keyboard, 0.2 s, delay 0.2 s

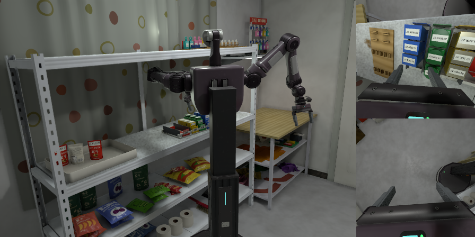R 798 507 1662, 12 95 -27, -95 4 -30, 110. L 104 462 2094, 25 94 22, -70 33 -63, 66. Base. Camera 633, -1 26 97, 100 5 0

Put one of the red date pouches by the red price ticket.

L> a40 s25 q3
